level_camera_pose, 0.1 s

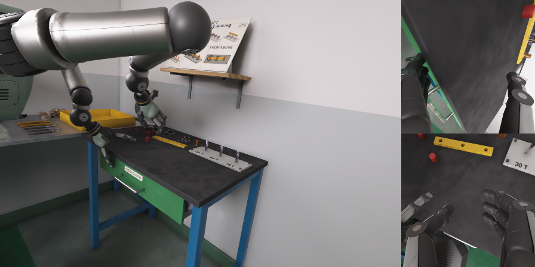R -183 219 864, 13 80 59, 97 1 -23, 45, tips 0 -32 145, 23 31 146, 0 31 147, -23 30 147. L -329 367 912, 57 71 41, 59 -70 41, 126, tips 0 76 145, 23 -73 147, 0 -74 146, -23 -74 147. Base. Camera 1153, 3 25 97, 99 -11 0
R454555466513580559597501477045t500500500i500500500m500500500r500500500 L418592478557571541559430541126t500500500i500500500m500500500r500500500 B500500500

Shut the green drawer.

L417589476558570541558428539126t500499500i500521506m500501501
